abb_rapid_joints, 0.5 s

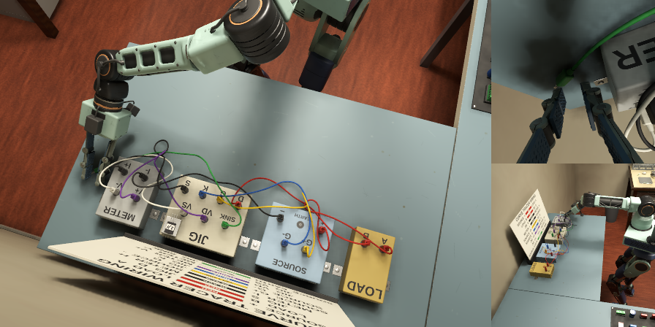R joints -21 84 -60 92 -37 -62 -108, 736 -127 830, 76 13 -64, -17 99 0, 26. Torso joints 390. Base. Camera 729 342 1772, -23 -18 -95, -58 81 -1
MoveAbsJ [-21.4,84.4,-59.8,91.8,-37.4,-62.0,-107.6], vmax, fine, tool0;
g_MoveTo 26.0;
Set_torso [390.3];
Set_base [0.0,0.0,0.0];

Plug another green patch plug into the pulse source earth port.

MoveAbsJ [-21.3,85.3,-59.4,92.0,-36.3,-62.3,-108.5], vmax, fine, tool0;
